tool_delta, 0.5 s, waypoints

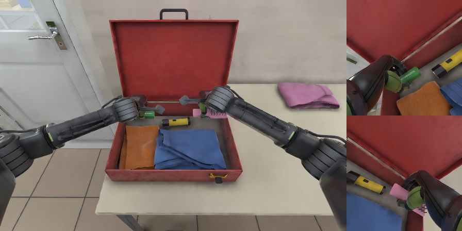R 119 511 485, 0 99 12, 0 -12 99, 34, tips 16 18 124, 21 67 125, 5 67 125, -12 72 121, -28 65 109. L -127 533 492, 0 98 21, -1 21 -98, 28, tips 15 -23 124, 20 -66 125, 5 -66 125, -13 -66 122, -28 -63 109. Base. Head 0 48. Camera 614, 0 74 67, 100 0 0

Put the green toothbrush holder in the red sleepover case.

R502501506500500500485t500524495i499486496m499493498r500498500l500498500 L500500510500500500485t499485497i500506499m500505498r500502499l500500500 B500500500
